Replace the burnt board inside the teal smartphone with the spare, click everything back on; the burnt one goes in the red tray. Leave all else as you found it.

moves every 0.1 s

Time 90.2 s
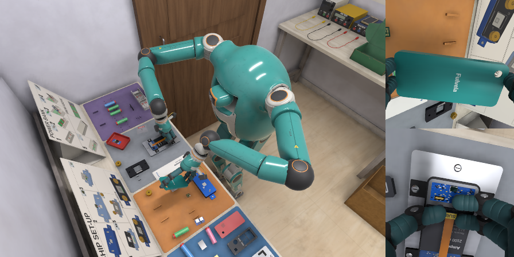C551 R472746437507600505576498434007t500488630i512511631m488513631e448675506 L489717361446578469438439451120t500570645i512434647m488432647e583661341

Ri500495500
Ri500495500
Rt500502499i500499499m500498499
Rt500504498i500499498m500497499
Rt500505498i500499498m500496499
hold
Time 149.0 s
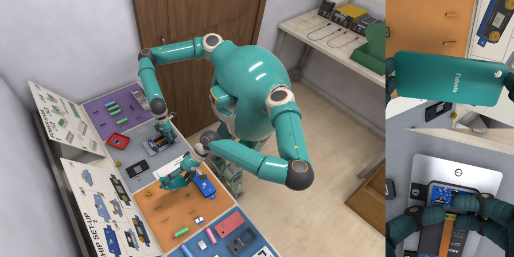C551 R473746438508600505577497437007t500487630i512511631m488513630e448676507 L489717361446578469438438451120t500570645i512434647m488432647e583661341

Rt500499500i500495500m500501500
Ri500495500
Rt500501499i500500499m500499499
Rt500503498i500499498m500497499
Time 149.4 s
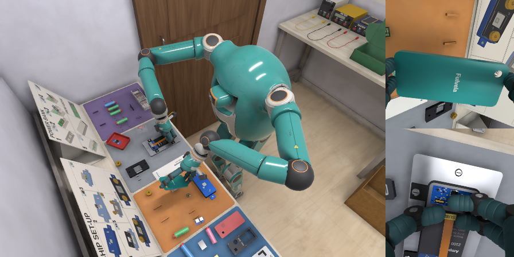C551 R473746438508600505577497437005t500487629i512506631m488513630e448676507 L489717361446578469438439451120t500570645i512434647m488432647e583661341

Rt500504498m500496499
hold
Ri500499500
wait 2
R500500500t500504498
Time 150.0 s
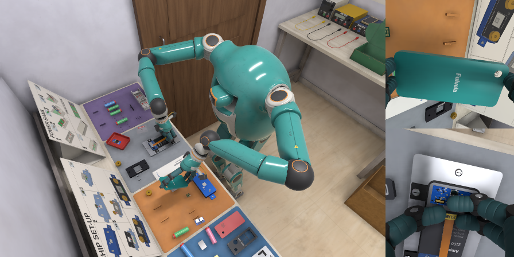C551 R473746438508600505577497437004t500488629i512505629m488513630e448676507 L489717361446578469438439451120t500570645i512434647m488432647e583661341

R500498500
R501495502
R501493503500501500500m500495498
R501494506500502501500
